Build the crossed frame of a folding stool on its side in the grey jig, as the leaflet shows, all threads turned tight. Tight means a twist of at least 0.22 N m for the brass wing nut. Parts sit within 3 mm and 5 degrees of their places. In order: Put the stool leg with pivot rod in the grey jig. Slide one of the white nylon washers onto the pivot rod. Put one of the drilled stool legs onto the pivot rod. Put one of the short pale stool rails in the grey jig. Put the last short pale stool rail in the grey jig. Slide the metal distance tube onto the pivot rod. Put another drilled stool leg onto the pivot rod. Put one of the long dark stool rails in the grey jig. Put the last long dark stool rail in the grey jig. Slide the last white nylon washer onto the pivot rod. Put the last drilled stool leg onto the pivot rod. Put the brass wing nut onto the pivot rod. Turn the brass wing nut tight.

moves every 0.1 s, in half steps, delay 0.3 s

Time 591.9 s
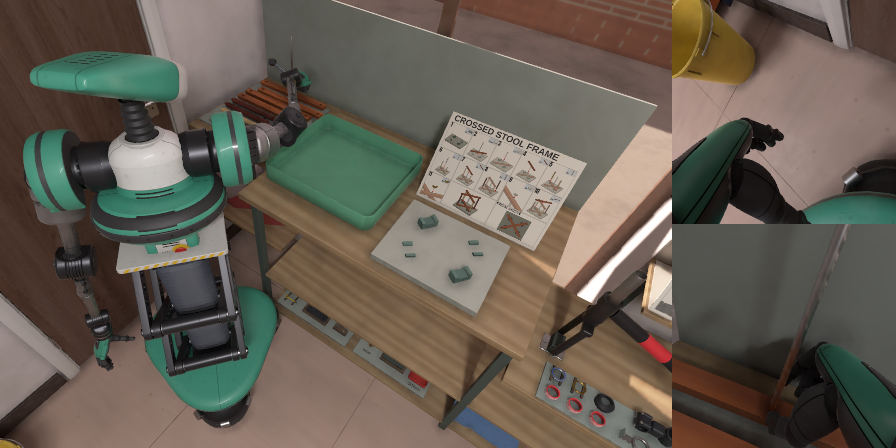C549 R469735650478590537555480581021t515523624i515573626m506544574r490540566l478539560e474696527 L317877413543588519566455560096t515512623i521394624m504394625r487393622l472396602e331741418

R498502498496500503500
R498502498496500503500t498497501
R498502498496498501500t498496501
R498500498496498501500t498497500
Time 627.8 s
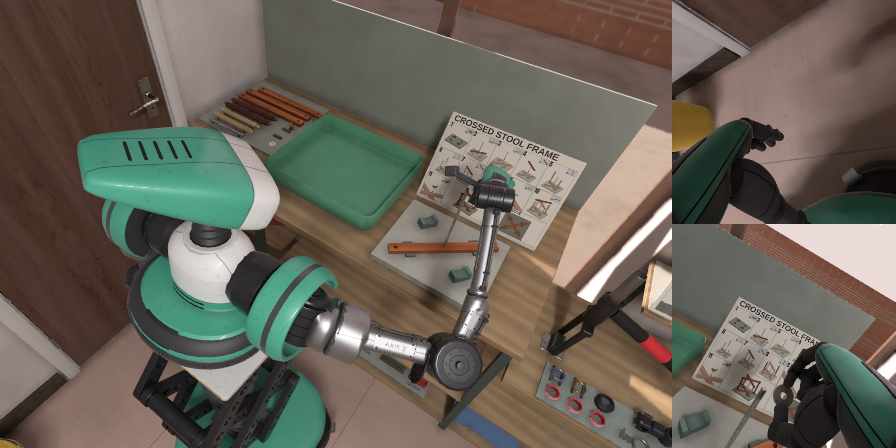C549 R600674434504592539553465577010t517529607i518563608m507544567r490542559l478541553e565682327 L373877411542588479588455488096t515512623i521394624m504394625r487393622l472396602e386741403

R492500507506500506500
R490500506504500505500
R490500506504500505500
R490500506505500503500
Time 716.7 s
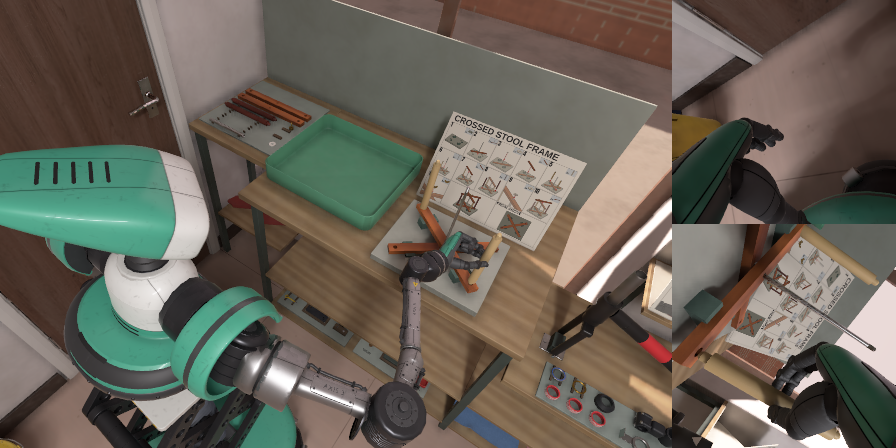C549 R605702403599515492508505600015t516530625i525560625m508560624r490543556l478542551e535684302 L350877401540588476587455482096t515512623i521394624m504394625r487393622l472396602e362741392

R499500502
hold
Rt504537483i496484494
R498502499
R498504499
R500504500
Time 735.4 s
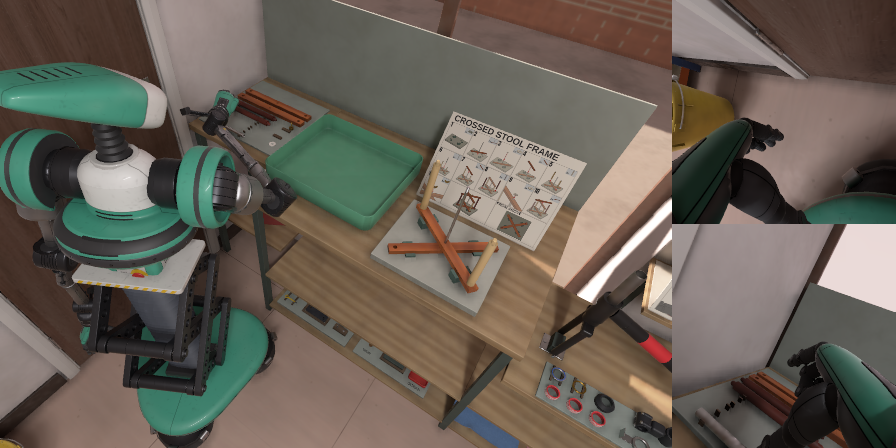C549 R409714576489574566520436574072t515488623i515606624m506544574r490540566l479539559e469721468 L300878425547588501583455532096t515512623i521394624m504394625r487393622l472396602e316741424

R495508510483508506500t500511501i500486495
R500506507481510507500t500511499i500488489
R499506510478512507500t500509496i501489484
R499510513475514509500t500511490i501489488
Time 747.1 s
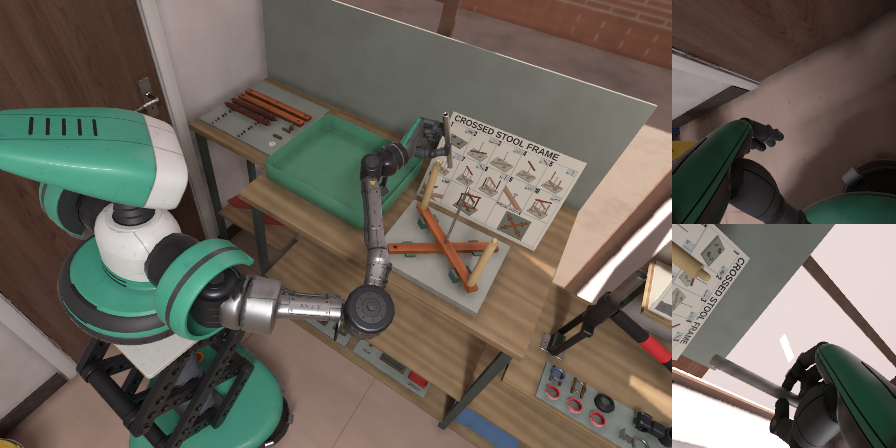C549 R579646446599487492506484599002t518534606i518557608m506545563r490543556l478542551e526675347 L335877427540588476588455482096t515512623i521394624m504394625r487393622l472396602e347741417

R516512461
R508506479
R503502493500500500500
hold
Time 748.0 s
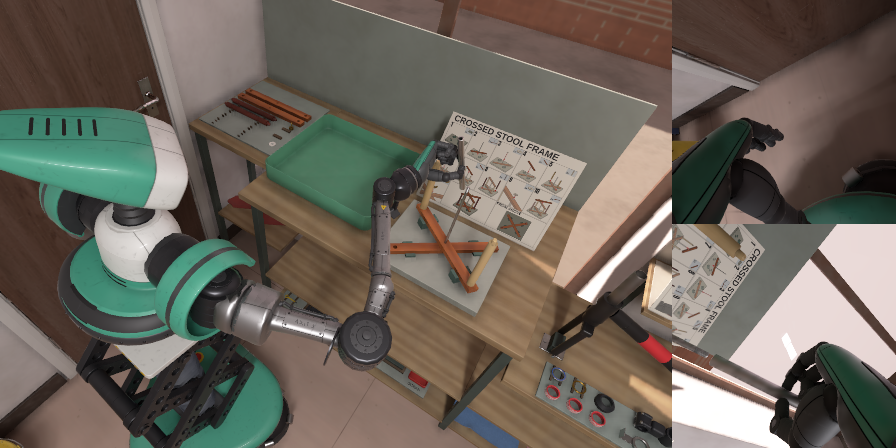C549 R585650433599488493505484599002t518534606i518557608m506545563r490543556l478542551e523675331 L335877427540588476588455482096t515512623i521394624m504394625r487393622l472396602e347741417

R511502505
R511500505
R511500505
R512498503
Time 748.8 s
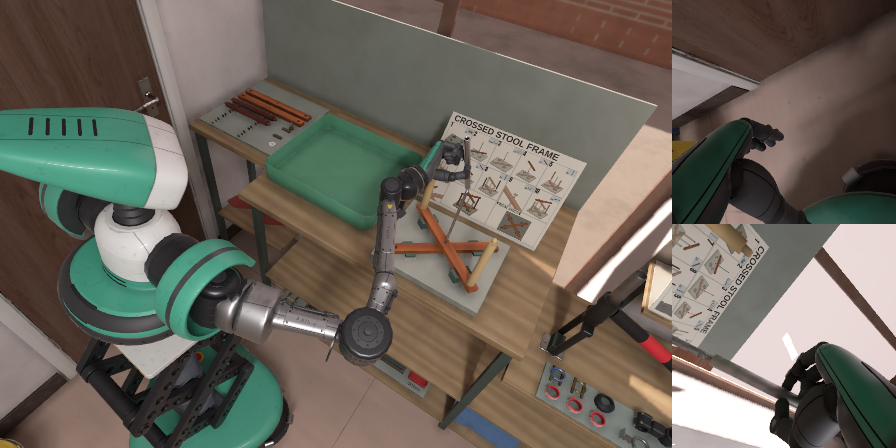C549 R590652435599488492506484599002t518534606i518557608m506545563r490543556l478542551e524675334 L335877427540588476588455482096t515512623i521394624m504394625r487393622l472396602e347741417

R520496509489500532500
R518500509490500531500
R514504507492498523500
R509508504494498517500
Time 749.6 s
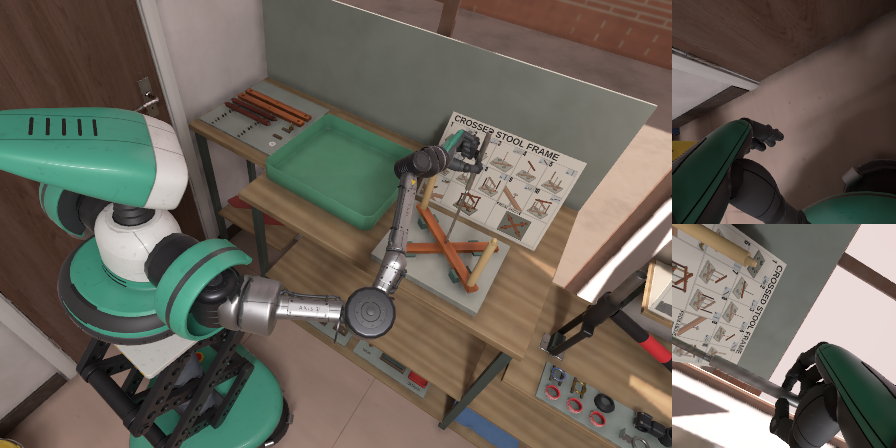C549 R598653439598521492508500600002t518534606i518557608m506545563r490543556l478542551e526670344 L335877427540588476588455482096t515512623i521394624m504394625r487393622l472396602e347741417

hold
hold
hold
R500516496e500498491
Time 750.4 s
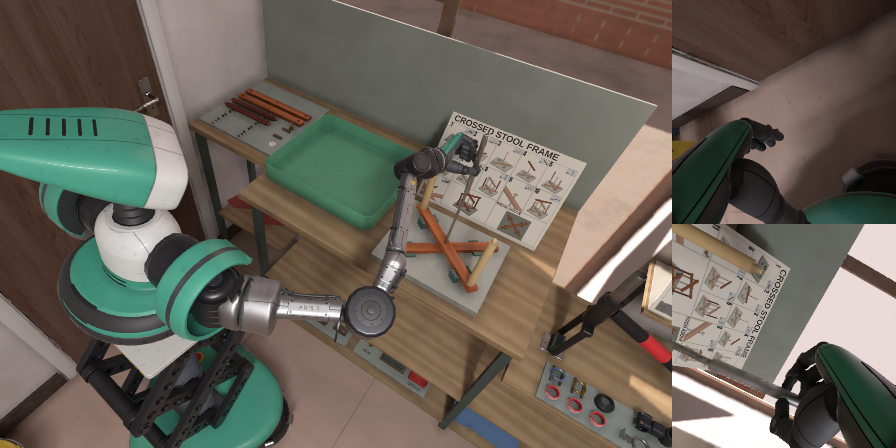C549 R597656440597522492508500600002t518534606i518557608m506545563r490543556l478542551e526671344 L335877427540588476588455482096t515512623i521394624m504394625r487393622l472396602e347741417

R500574500
R500574500t500507496
R500574500
R498572499
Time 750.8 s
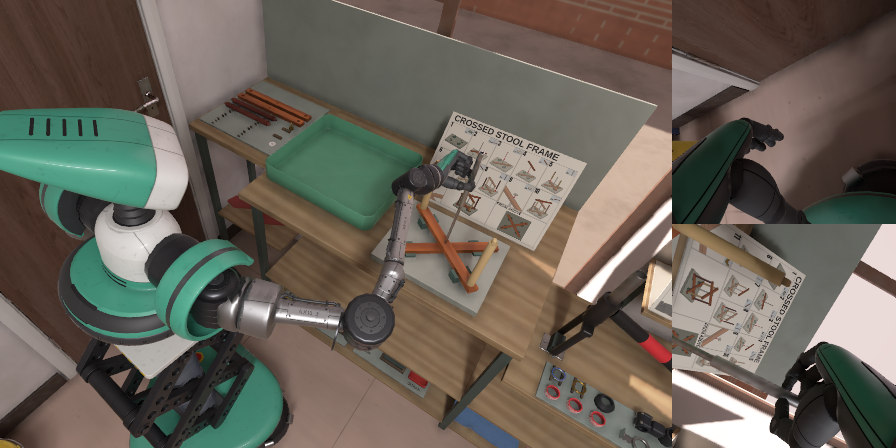C549 R598670439597522492508501600002t518534606i518557608m506545563r490543556l478542551e525674340 L335877427540588476588455482096t515512623i521394624m504394625r487393622l472396602e347741417

R500574500
R500574500
R498572499
R498564499e497514501
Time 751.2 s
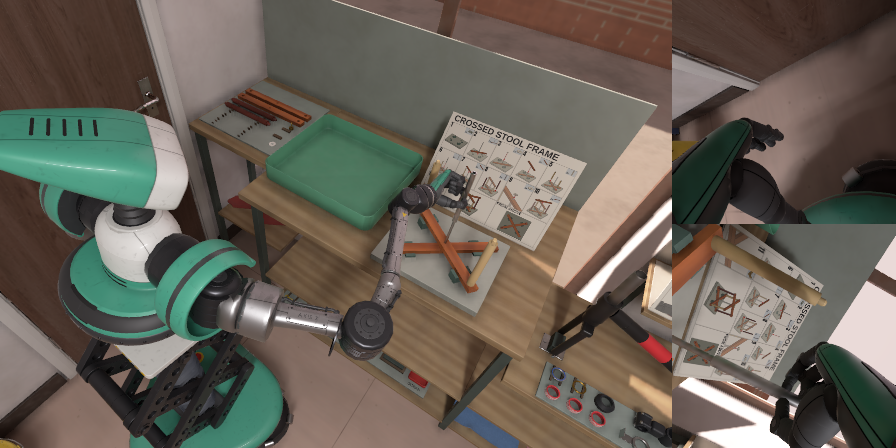C549 R598684439597522492508501600002t518534606i518557608m506545563r490543556l478542551e525678338 L335877427540588476588455482096t515512623i521394624m504394625r487393622l472396602e347741417

R500556500e498512504
R500542500e498510504
R498532499e499508502
R498514499
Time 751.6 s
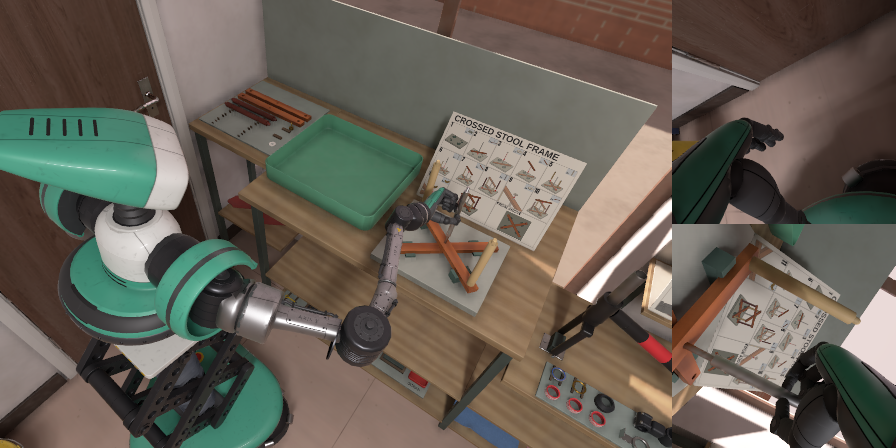C549 R598701438597523492508501600002t518534606i518557608m506545563r490543556l478542551e524683338 L335877427540588476588455482096t515512623i521394624m504394625r487393622l472396602e347741417

hold
hold
hold
hold
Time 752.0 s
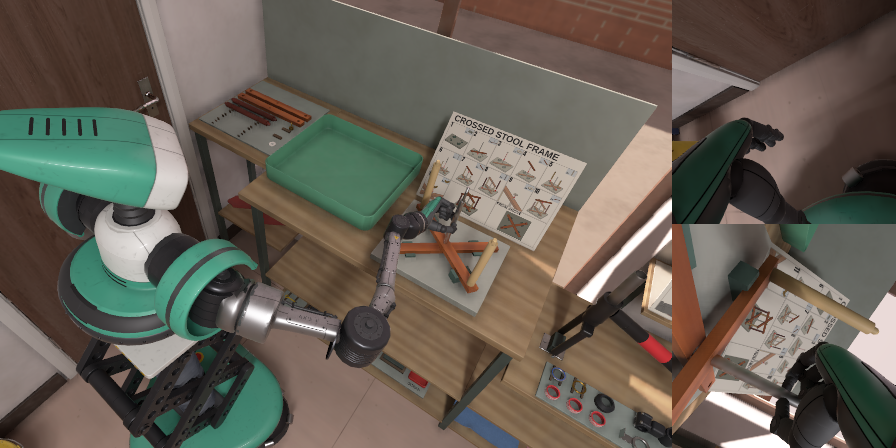C549 R598708438597523492508501600002t517534606i518557608m506545563r490543556l478542551e524684339 L335877427540588476588455482096t515512623i521394624m504394625r487393622l472396602e347741417

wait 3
Rt500503498i501496498
Rt499500500i500499500
Rt500499500i500501500
Rt500498500i500501499
Rt500497500i500502499
Rt500497501i500502500
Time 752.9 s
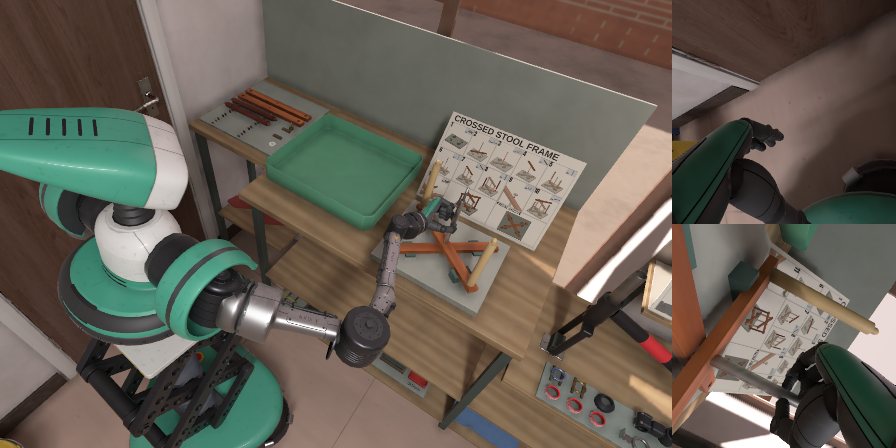C549 R598708438597523492508501600003t517534606i518558609m506545563r490543556l478542551e524684339 L335877427540588476588455482096t515512623i521394624m504394625r487393622l472396602e347741417

Rt500492501i499510500m500499504r500499504l500500502
Rm500498507l500499503
Rt500496499i499507499m500499509r500498507l501497504
Rl501498505
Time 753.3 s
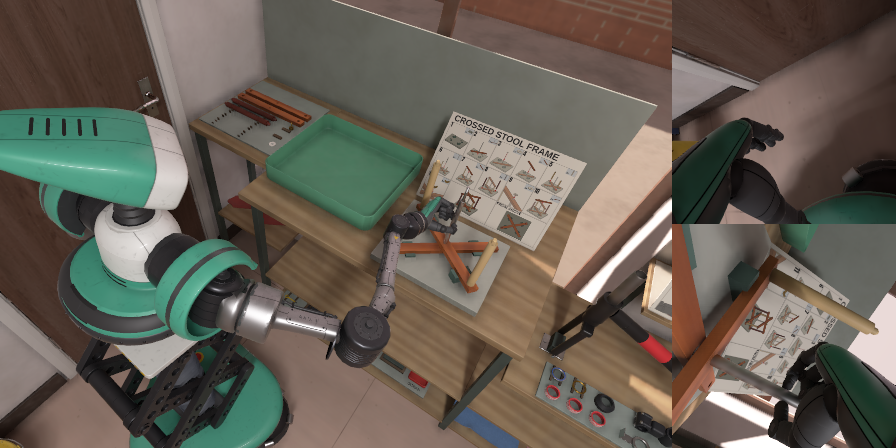C549 R597708438597523492508501600007t517530607i518560608m506545563r490543556l478542551e524684339 L335877427540588476588455482096t515512623i521394624m504394625r487393622l472396602e347741417

R488498501m500501504r500501503l500500503
R468500503r500500502l500500503
R449498505m500500502r500500502
R438494506r500499503l500499502
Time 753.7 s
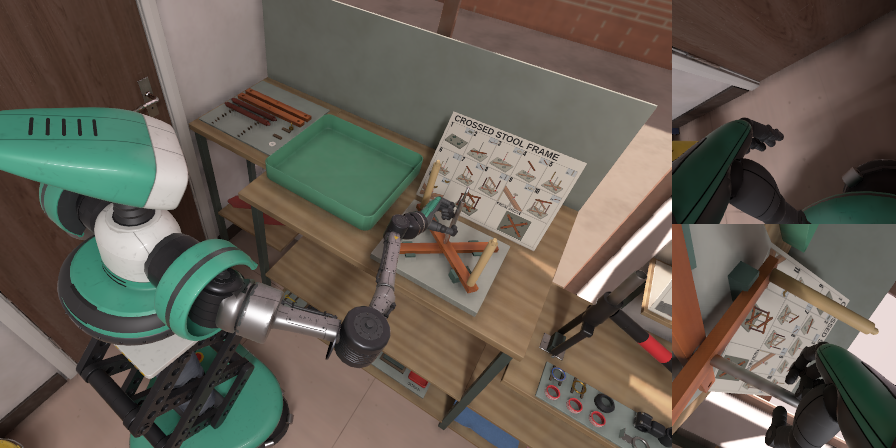C549 R597708438597523492508501600016t517525607i517569608m506543572r490541562l479539555e524684338 L335877427540588476588455482096t515512623i521394624m504394625r487393622l472396602e347741417

R437488508506502505500r500499501
R442484510518502513500r500499501
R456482513529502523500
R473486514537502529500
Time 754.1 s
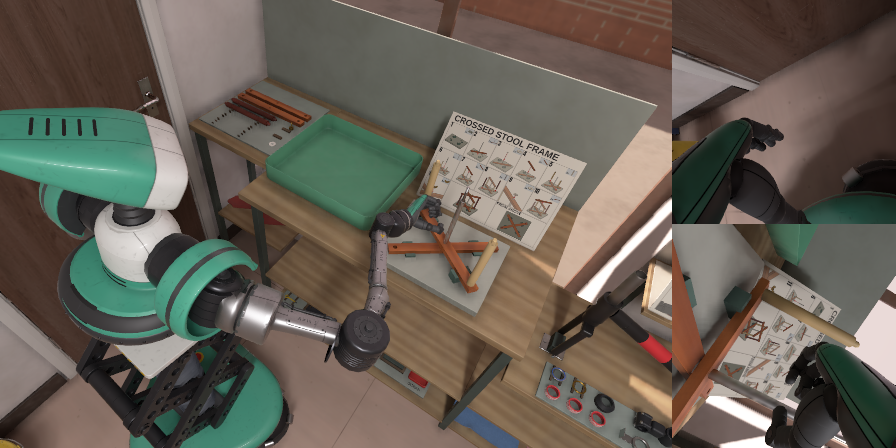C549 R586707439597523493508500600016t517525606i517569607m506543574r490541566l478539559e523684337 L335877427540588476588455482096t515512623i521394624m504394625r487393622l472396602e347741417

R485488513542504533500
R488490512544502534500
R488488512544502534500
R486490511544502534500
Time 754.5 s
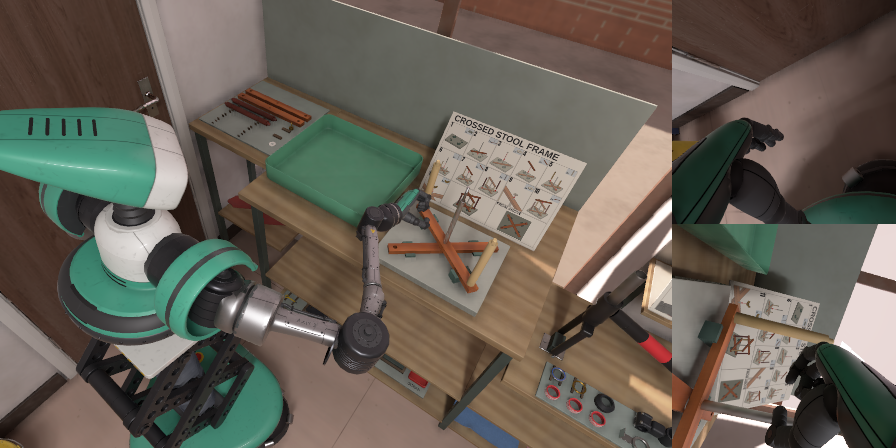C549 R578705442591541498511479597016t517525606i517569607m506543574r490540566l478539559e523684335 L335877427541588476588455482096t515512623i521394624m504394625r487393622l472396602e347741417

R489490510544502534500e498496490
R489492510542502533500e498492486
R489492508540502532500e497498488
R489494508539502530500
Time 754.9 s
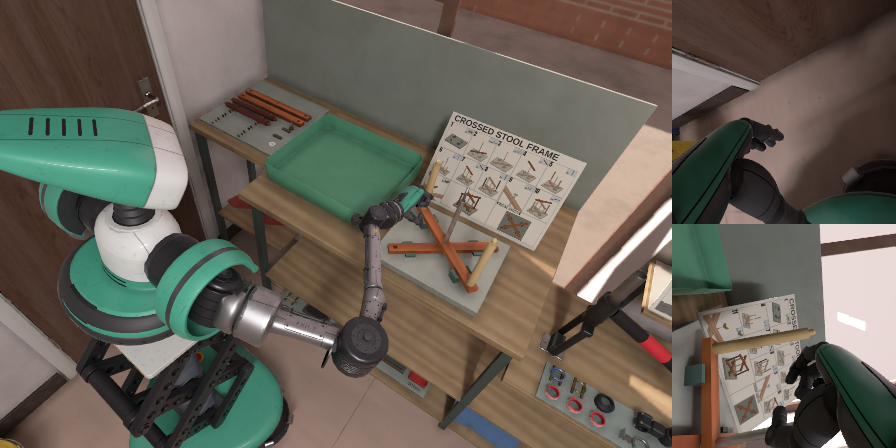C549 R574703445578561513522453586016t517525606i517569607m506543574r490540566l478539559e522685333 L335877427540588476588455482096t515512623i521394624m504394625r487393622l472396602e347741417

R492494507535502525500
R492494507529502523500
R493498506524500520500
R496498505518500513500
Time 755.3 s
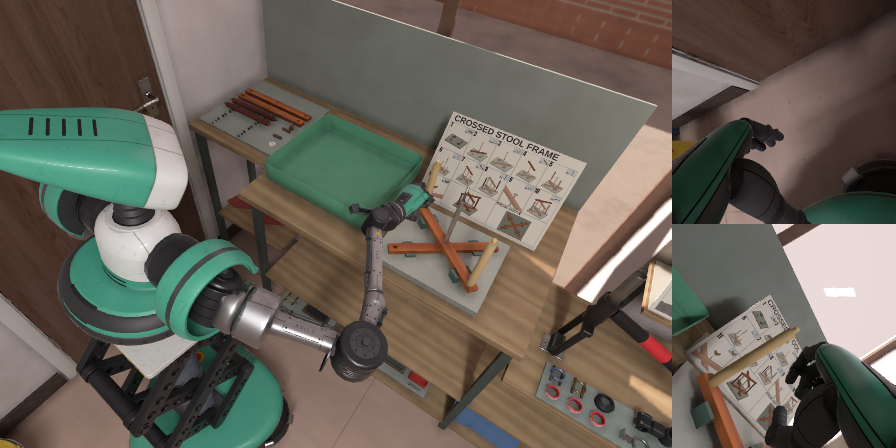C549 R572702447565570529534439571016t517525606i517569607m506543574r490540566l478539559e522684331 L335877427540588476588455482096t515512623i521394624m504394625r487393622l472396602e347741417

R499498502512500508500
R499498502
hold
hold
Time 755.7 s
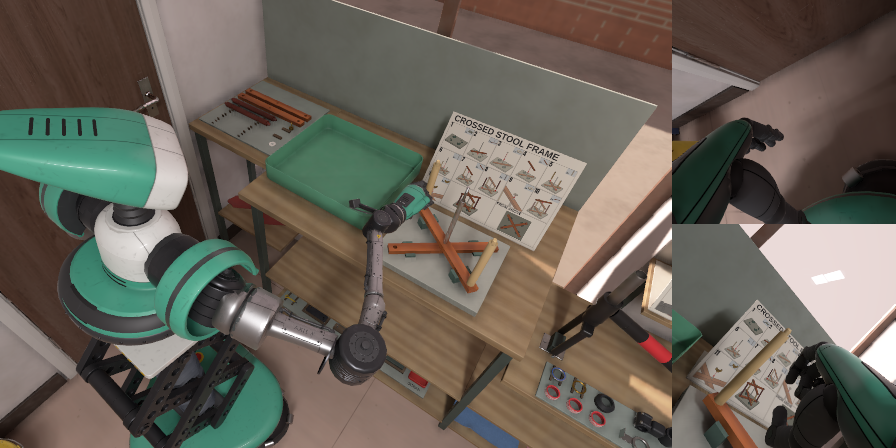C549 R570702449554572543545432558016t517525606i517569607m506543574r490540566l478539559e521685330 L335877427540588476588455482096t515512623i521394624m504394625r487393622l472396602e347741417

hold
hold
R500502500
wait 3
Rt500500501i500501502
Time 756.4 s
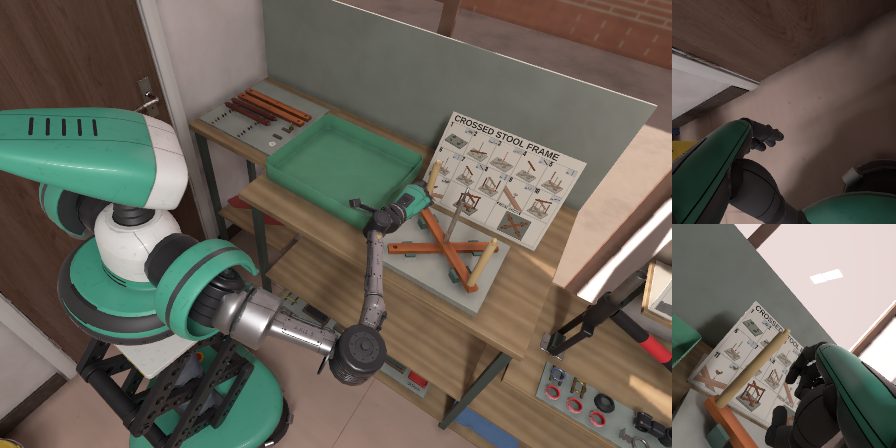C549 R570702450553572544545432558016t517525606i517569607m506543574r490540566l478539559e521686330 L335877427540588476588455482096t515512623i521394624m504394625r487393622l472396602e347741417

Rt500495509i500508511m499501511
Rt502481517i500522518m499513534
Rt499469516i504531514m499544548
Rt498469508i506526505m501558538
Rt498481500i503513499m501543517
Rt498492498i504505499m501525502
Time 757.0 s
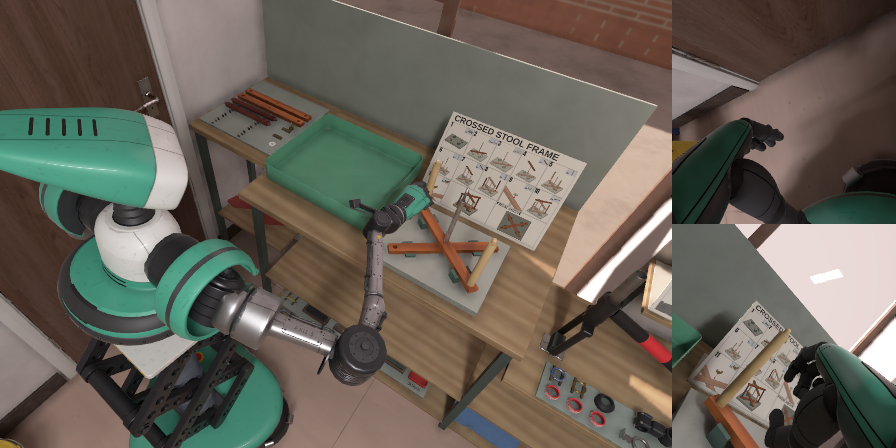C549 R570702450553572544545432558028t518519616i516579620m505544588r490540566l478539559e521686330 L335877427540588476588455482096t515512623i521394624m504394625r487393622l472396602e347741417

Rm501511499
hold
Rm500503500
hold
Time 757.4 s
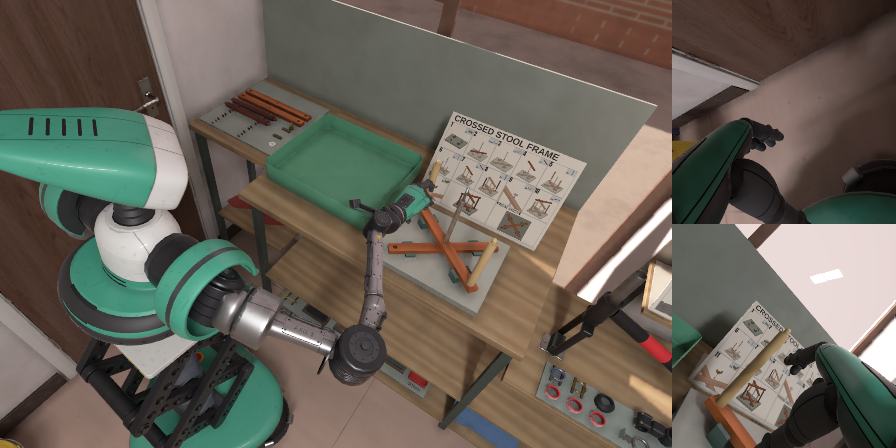C549 R570702450553572544545432558096t516489623i521605625m506597626r490540566l478539559e521686330 L335877427540588476588455482096t515512623i521394624m504394625r487393622l472396602e347741417

B502501504
B508504513
B515507525
B521510535
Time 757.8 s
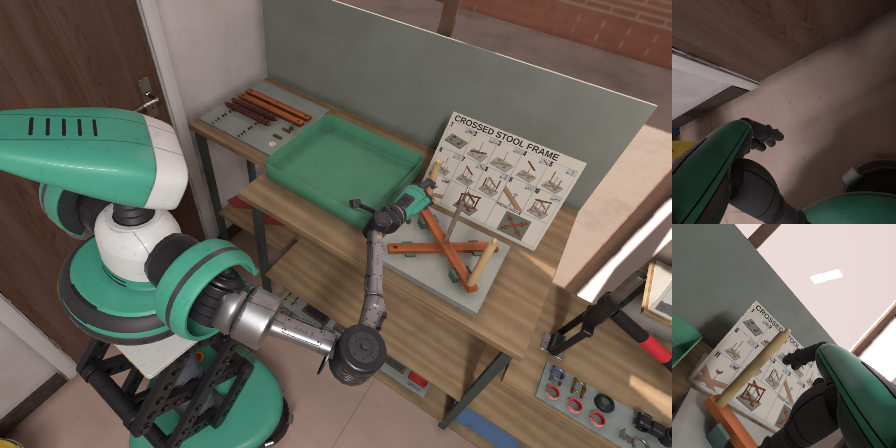C549 R570702450553572544545432558096t515488623i524604625m506606625r490540566l478539559e521686330 L335877427540588476588455482096t515512623i521394624m504394625r487393622l472396602e347741417

B526514545
B532517555
B536519563
B539521569
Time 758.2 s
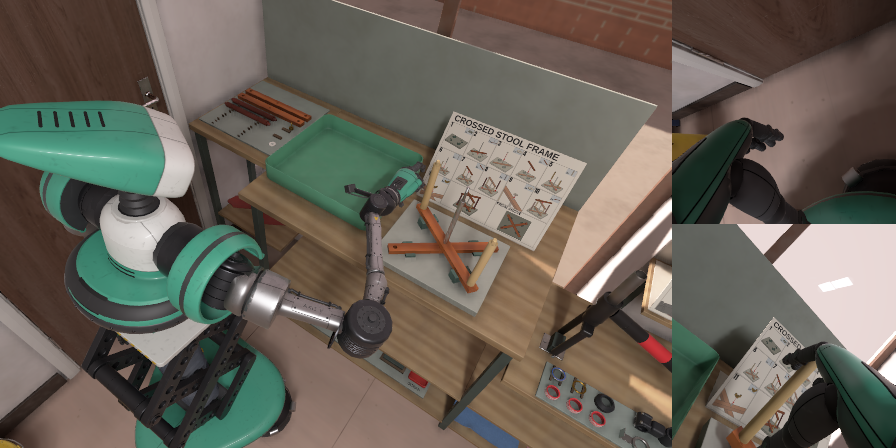C549 R565702471549572548540432561096t515488623i524604625m506606625r490540566l478539559e525686344 L333877429542588480589455490096t515512623i521394624m504394625r487393622l472396602e346741420

B542523574
B544525577
B545525579
B545525579
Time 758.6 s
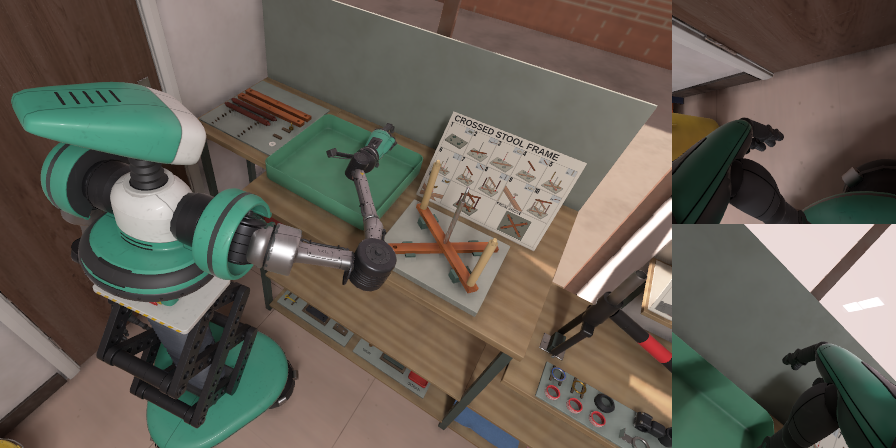C549 R546702518539572557528432568096t515488623i524604625m506606625r490540566l478539559e531686383 L326877432545588488589455507096t515512623i521394624m504394625r487393622l472396602e341741426

B544524577
B542523572
B539521567
B535519561
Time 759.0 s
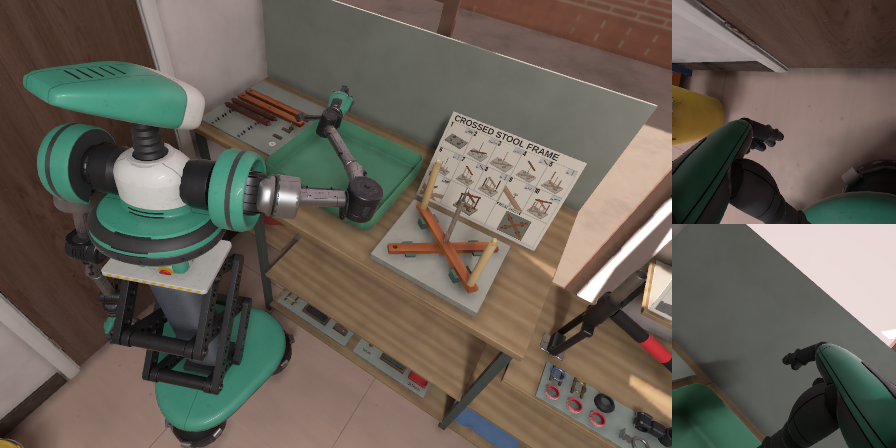C549 R511702570525572564511432572096t515488623i524604625m506606625r490540566l478539559e528686435 L317877435547588499585455527096t515512623i521394624m504394625r487393622l472396602e333741432

B530516553
R500496496501500502500 B524513543
B519509532
B513506521
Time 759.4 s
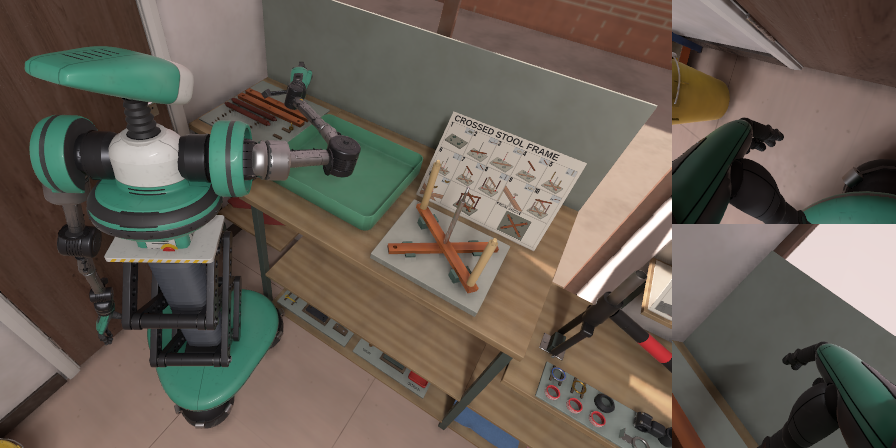C549 R478702602514573567498432573096t515488623i524604625m506606625r490540566l478539559e516686478 L310877436547588507579455542096t515512623i521394624m504394625r487393622l472396602e326741436

B506503510
hold
hold
hold
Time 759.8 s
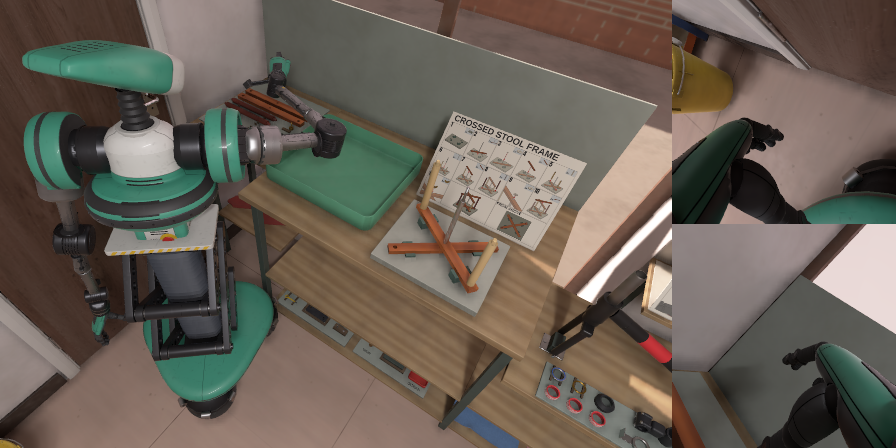C549 R455702619506573569491432573096t515488623i524604625m506606625r490540566l478539559e506686498 L306877436546588512574455550096t515512623i521394624m504394625r487393622l472396602e322741437

hold
hold
R500500500
hold
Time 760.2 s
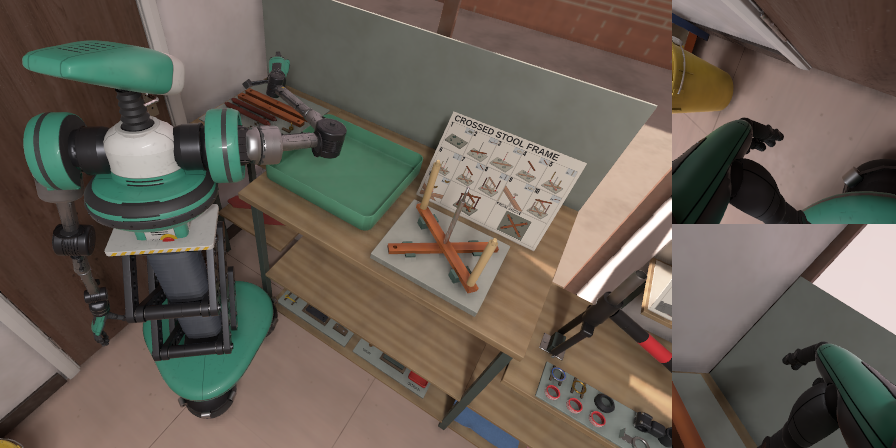C549 R455702618506572569491432573096t515488623i524604625m506606625r490540566l478539559e506686499 L306877435545588512574455550096t515512623i521394624m504394625r487393622l472396602e321741437

hold
hold
hold
hold
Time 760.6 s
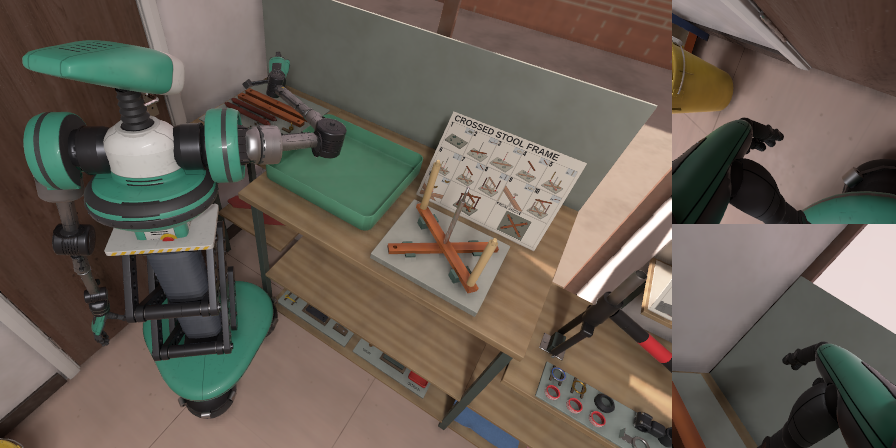C549 R455702618506572569491432573096t515488623i524604625m506606625r490540566l478539559e506686499 L306877436545588512574455550096t515512623i521394624m504394625r487393622l472396602e321741437

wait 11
R499504504494504506500t500509502i500496501m500496500
R499510509488510513500t500514502i500490501m500491500
R500514513483514517500t500516501i500489500m500488500
R499516515479518520500t500511500m500488500
R500518517476520523500t500509500i500493499m500488500
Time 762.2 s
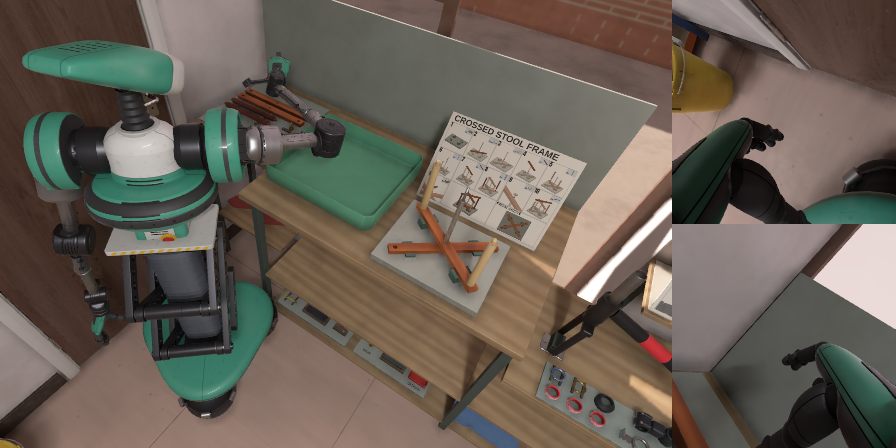C549 R455703619505575566495434575096t515492624i524601626m506604625r490540566l478539559e506686500 L306877435545588512574455550096t515512623i521394624m504394625r487393622l472396602e321741437

R498522520471522527500t500511500i500489500m500488500
R499522522470524530500t500513500i500488500m500488500
R499524522468526530500i500488500m500488500
R501526521468526530500t500504500
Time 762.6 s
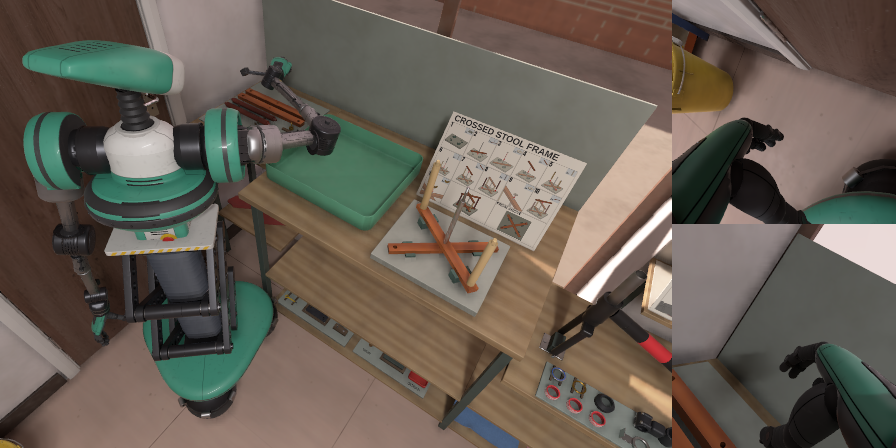C549 R455707622501585553515448584067t515507625i524590625m506589625r490540566l478539559e501688505 L306877435546588512574455550096t515512623i521394624m504394625r487393622l472396602e321741437

R499526522470524530500t500502499i500497500m500498499r500500499
R500526519474524528500t500499500i500498500m500498500r499500500
R500528517475520526500t500503500i500496500m500496500
R500536513479516520500t500503500i500497500m500497500
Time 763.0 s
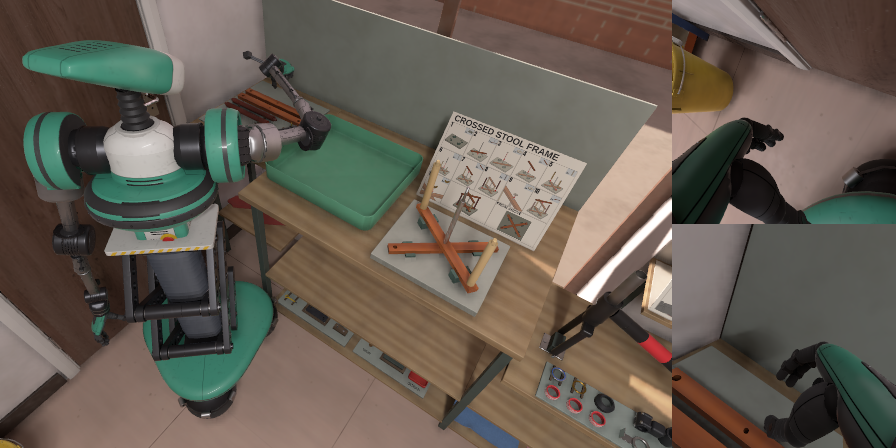C549 R455713626488594533540475588043t515518625i524576625m506576625r490540566l478539559e494690514 L306877436546588512574455550096t515512623i521394624m504394625r487393622l472396602e321741437

R501544510486512514500t500502500
R502544506t500503500i500498500m500498500l501500500
R501536502498502501500t500508498i500495499m500496499r501501498l501501499e499504498
R499520498t500502500i500499500m500499500r501500500l501500500
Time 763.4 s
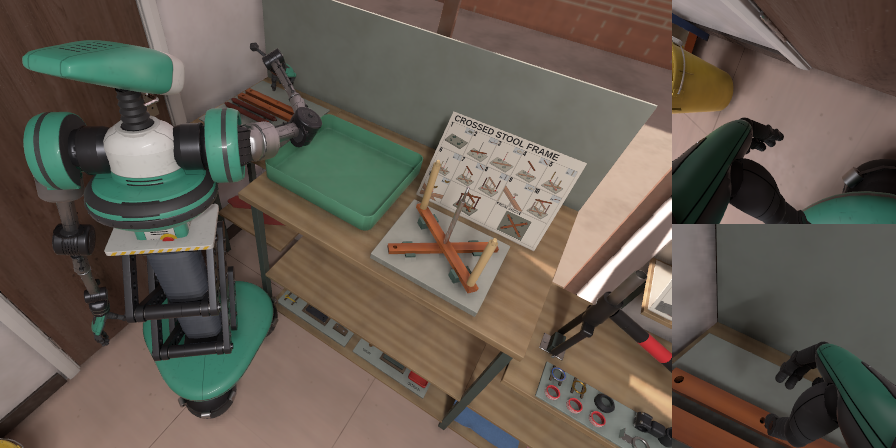C549 R454721628475595519555498584037t515521624i524573625m506573625r490540566l478539559e486691521 L306877436546588512574455550096t515512623i521394624m504394625r487393622l472396602e321741437

R500504500t500499500
Rr500500501
R500500500
R500504500
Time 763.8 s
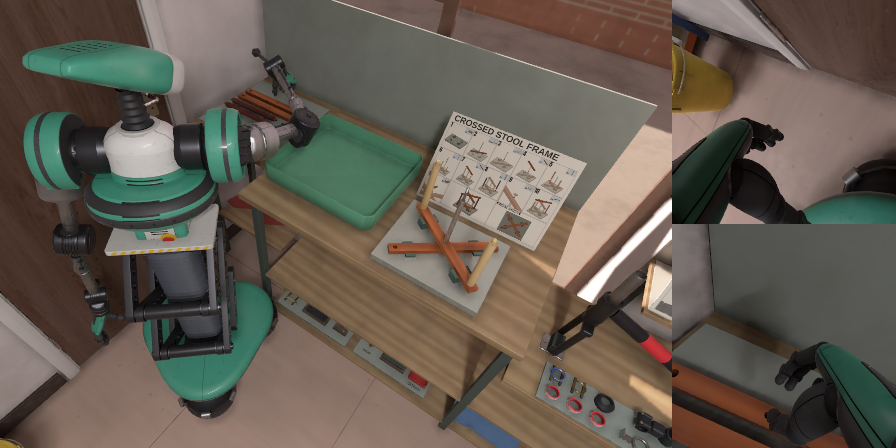C549 R454727629474595517556500583029t515526624i524570625m506570625r490540565l479539559e485693521 L306877435545588512574455550096t515512623i521394624m504394625r487393622l472396602e321741438

R499520496
R498536494
R499540496
R499538498
R499532498
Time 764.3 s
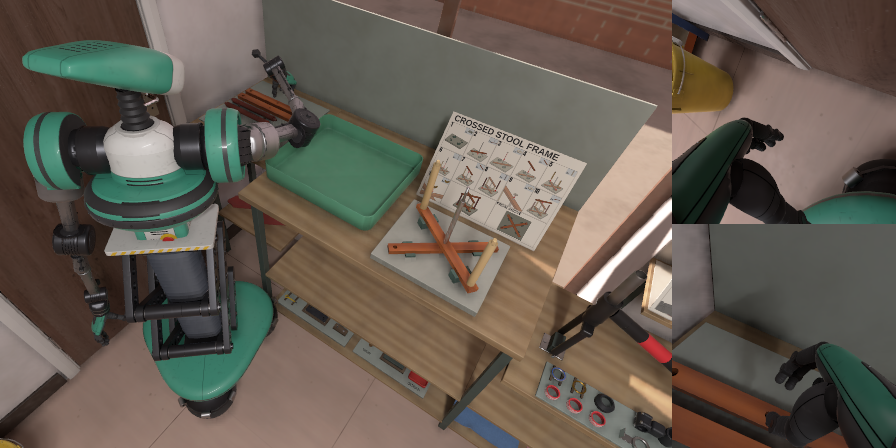C549 R454729629475595517556500583034t515522624i524571625m506572625r490540566l479539559e485693521 L306877436546588512574455550096t515512623i521394624m504394625r487393622l472396602e321741438

R499526498
R502520499
R503518503
hold
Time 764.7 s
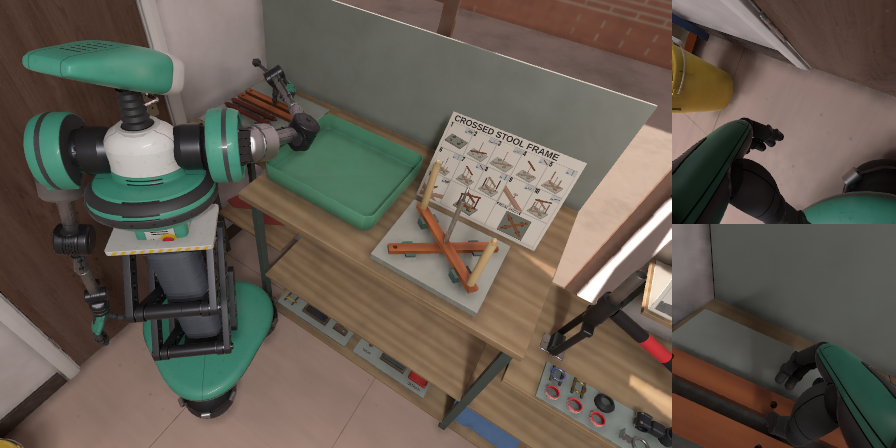C549 R454737628474595517556500583034t515522624i524571625m506572625r490540566l479539559e484696520 L306877436546588512574455550096t515512623i521394624m504394625r487393622l472396602e321741438

hold
R500504500t499501500m500502501
Rm500503502
Ri500497500m500500501
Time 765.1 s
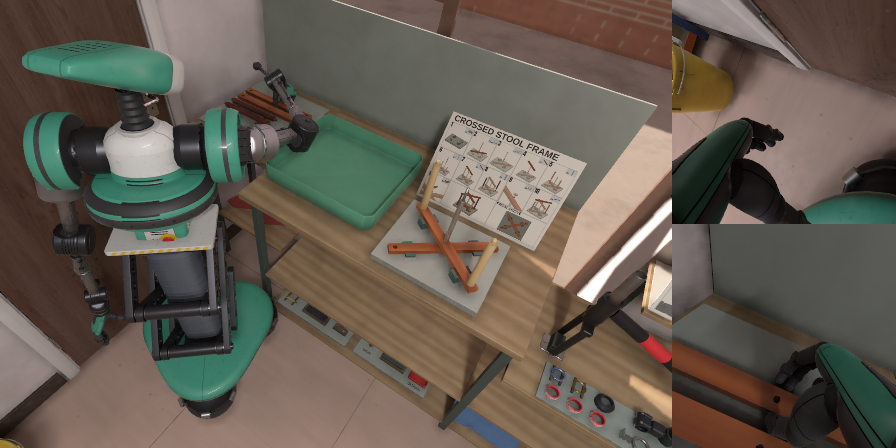C549 R454740628475595518556500583035t515521624i524571625m506570624r490540566l479539559e484697520 L306877435546588512574455550096t515512623i521394624m504394625r487393622l472396602e321741438

Rt500501500i500495500m500497501
Ri500495500
Ri500495500m500496501
Ri500495500m500496501
Ri500495500m500496500
Ri500494500m500495500
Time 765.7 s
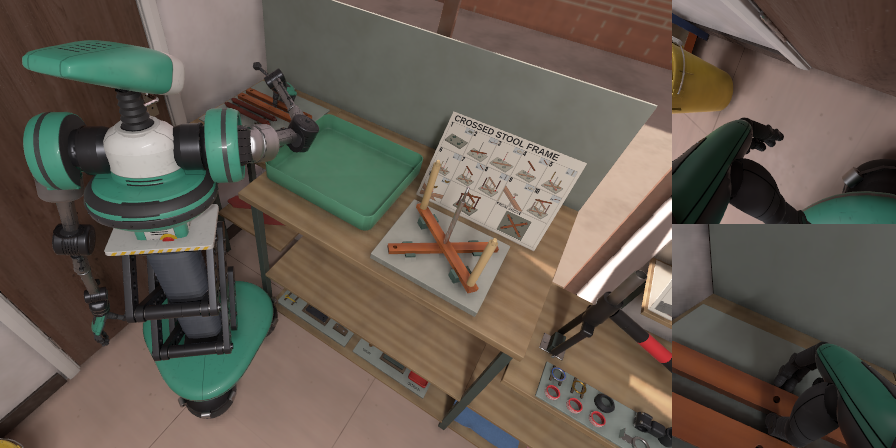C549 R454739629475595518556499583032t515521625i524567625m506569625r490540566l479539559e484697520 L306877435546588512574455550096t515512623i521394624m504394625r487393622l472396602e321741438

Ri500499500m500494500
hold
Rm500494499
Rm500493499
hold
Rm499494500
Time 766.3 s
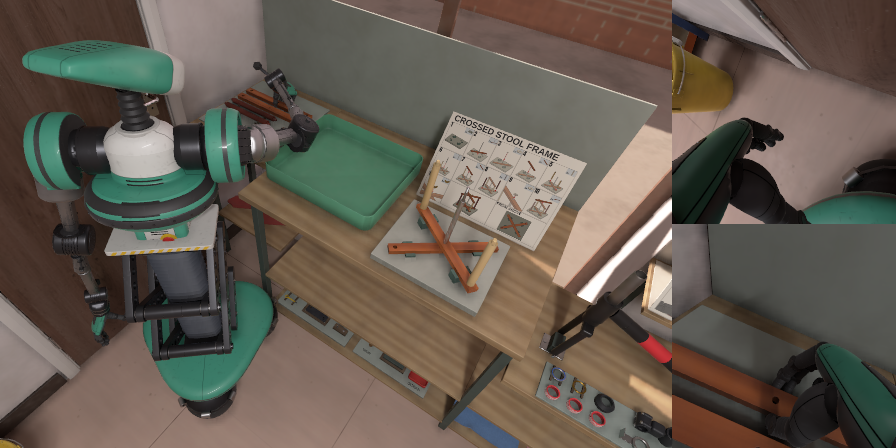C549 R455739629475595518556499583030t515520625i524563626m507567626r490540566l479539559e484697520 L306877435545588512574455550096t515512623i521394624m504394625r487393622l472396602e321741438

Rm499494500
Rt500503500i500497499m499498499
Rt501517496i499491497m499492496r500500499l500500499
Rt503530491i498485495m499485493r500500497l500500498
Rt504538486i497481493m499481491l501500497
R497502497r500500497
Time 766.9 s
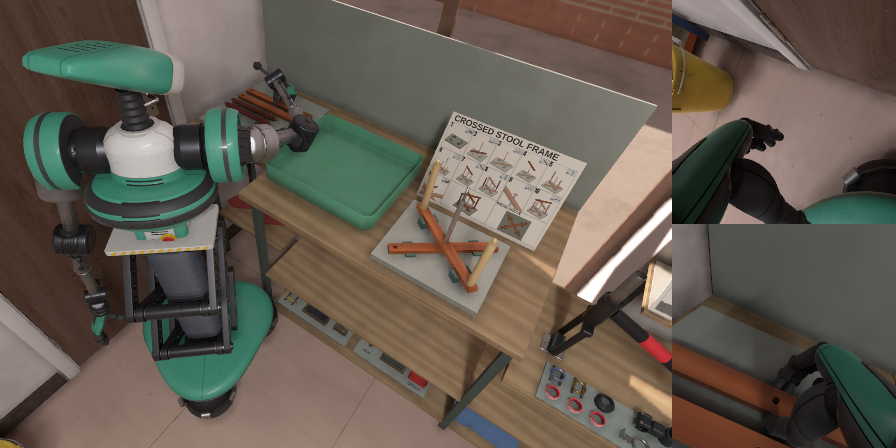C549 R455739629475595518556499583028t515520625i524563626m506564627r490540566l479539559e484697520 L306877435546588512574455550096t515512623i521394624m504394625r487393622l472396602e321741438

R499482496i496480492r500500497l501501497
R499458496
R501430497t504533488i497483493m499484492r500500497l500500498
R502416495502500499500t503526492i498486495m499487495r500500497l500500498
